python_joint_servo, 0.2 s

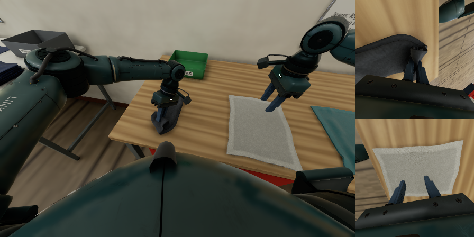R joints 103 77 -95 115 96 -96 -39, 384 -357 972, 1 0 -100, 98 -22 1, 48. L joints 91 3 -109 70 106 -100 -73, 433 43 861, -31 35 -88, -59 66 47, 8. Torso joints 355. Base. Head -5 52. Camera 104 -6 1276, 61 -5 -79, -9 -100 0
right.servo_j([1.796, 1.345, -1.658, 2.015, 1.668, -1.667, -0.679])
right.gripper.move(0.048)
left.servo_j([1.594, 0.047, -1.900, 1.215, 1.853, -1.737, -1.281])
left.gripper.move(0.008)
torso.move(0.355)
base.move(0.000, 0.000, 0.000)
head.move(-0.085, 0.909)

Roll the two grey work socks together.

left.servo_j([1.560, -0.021, -1.910, 1.066, 1.883, -1.808, -1.313])
left.gripper.move(0.005)
